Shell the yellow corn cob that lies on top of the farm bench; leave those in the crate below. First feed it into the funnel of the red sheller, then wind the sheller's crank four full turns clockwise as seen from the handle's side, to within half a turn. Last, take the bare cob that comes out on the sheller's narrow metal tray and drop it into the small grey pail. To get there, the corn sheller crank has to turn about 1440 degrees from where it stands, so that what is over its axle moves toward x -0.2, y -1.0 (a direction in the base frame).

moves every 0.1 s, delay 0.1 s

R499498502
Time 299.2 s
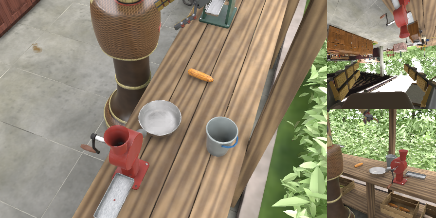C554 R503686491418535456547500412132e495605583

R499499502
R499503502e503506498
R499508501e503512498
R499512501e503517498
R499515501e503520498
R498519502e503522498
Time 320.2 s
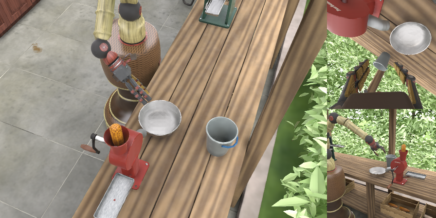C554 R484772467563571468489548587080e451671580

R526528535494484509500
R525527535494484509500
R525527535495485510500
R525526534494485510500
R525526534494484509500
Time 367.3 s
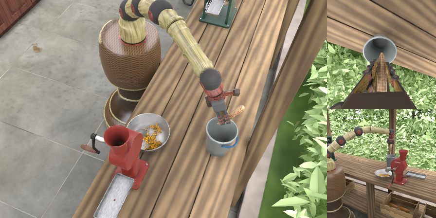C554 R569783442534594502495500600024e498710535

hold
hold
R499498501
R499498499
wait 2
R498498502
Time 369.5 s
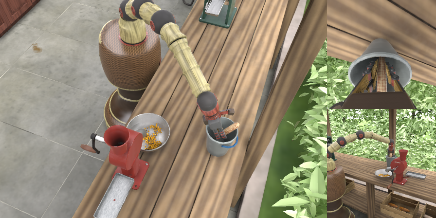C554 R569815441534594502495500600026e500720531

R499497502
hold
hold
hold
hold
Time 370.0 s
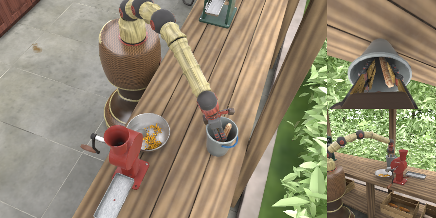C554 R569815441534594501495500600040e500720531

hold
hold
hold
R499489501
R499480501
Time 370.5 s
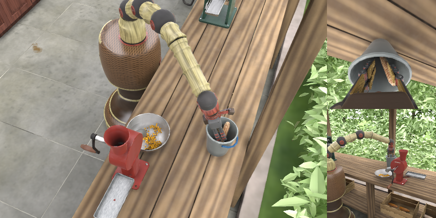C554 R569814441534594501495500600040e500720531

R499466501
R498459502
R497451502500500501500
R492450504499499502500
R479459508495496506500
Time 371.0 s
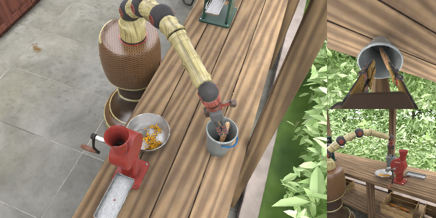C554 R568795441533594501495501600040e498711535

R464474513492493511500
R456488516490491513500
R454497517490491514500
R453506517490491514500
R453512517490490514500
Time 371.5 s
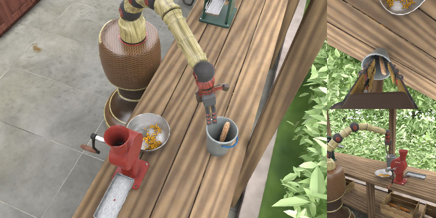C554 R549787448515598489481514597040e492693548

R452518517490490514500
R451521517490490513500
R451522517490490513500
R451521517490489513500
R451519518490489512500
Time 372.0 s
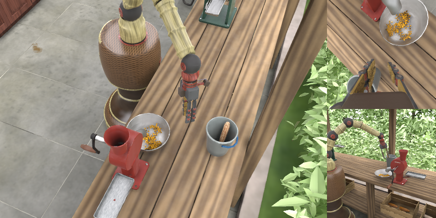C554 R524797456496596472460524588040e485683561

R449517518490488511500
R448514518491487511500
R449513517493487511500
R455515515495488509500
R463519514497489507500
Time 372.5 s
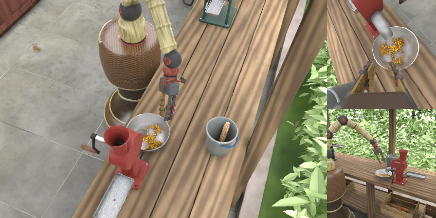C554 R499805464487589455437527572040e476678570

R477520510498493505500
R489518507499497503500
R497510503500499501500
R499503502
hold
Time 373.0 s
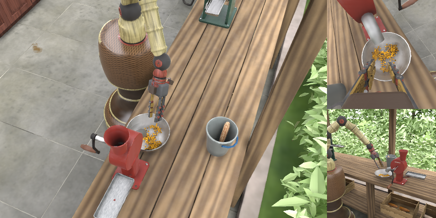C554 R490814467486587452429525566040e474680570

hold
R500507502e504504493
R501517501e505510487
R501530502e508517482
R503536503
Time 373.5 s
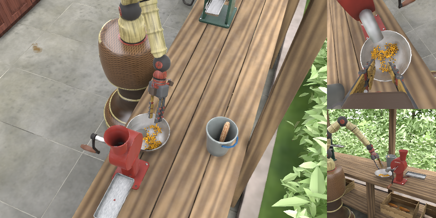C554 R491819467486587452429525566040e476683566

R507532512
R513519519
R516507527
R518501529
R518500530
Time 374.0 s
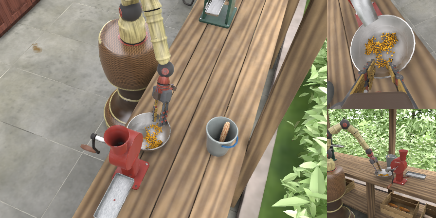C554 R497831475486587452429525566040e480689569

R518499529
R518500530
R518500530
R515500526
R512499520
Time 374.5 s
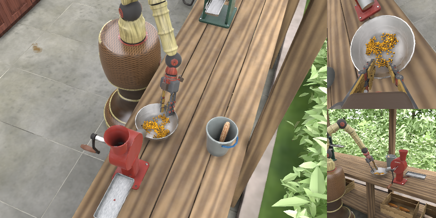C554 R507831490486586452429525566040e483688577

R506499512
hold
R499499501500500500500
hold
hold
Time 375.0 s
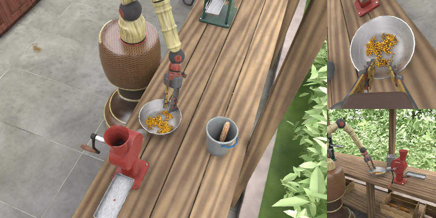C554 R509832494486587452429525566040e484688579

hold
hold
R498490499
R496480496
R495468494500499500500
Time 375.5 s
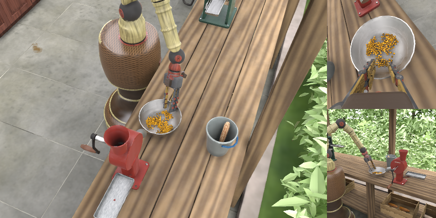C554 R509829494486587452429525565040e482685580

R495460494500499500540
R498452500
R502449508
R506451514
R507457517
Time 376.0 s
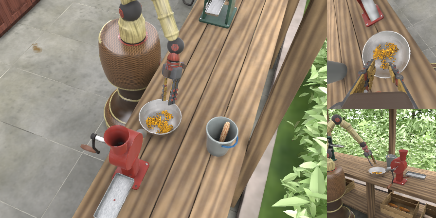C554 R508807494487586451428526565041e475673591

R506467514
R504477510e497490511
R502488505
hold
hold
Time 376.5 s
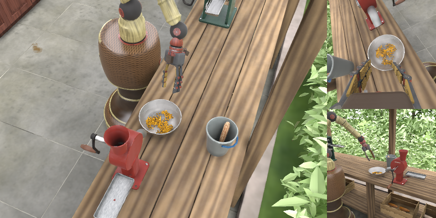C554 R511795499487587452428525565077e472668597

hold
hold
hold
hold
hold
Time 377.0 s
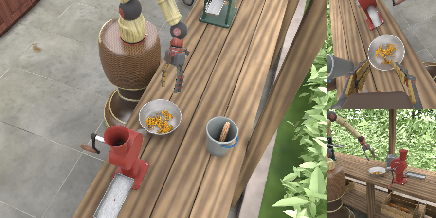C554 R511795499487587452428525565080e472668597

hold
hold
hold
hold
hold
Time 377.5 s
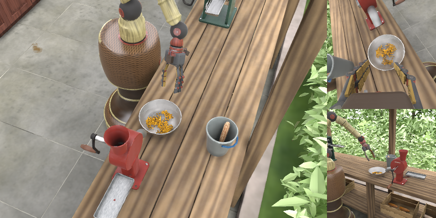C554 R511795499487587452428525565080e472668597

done
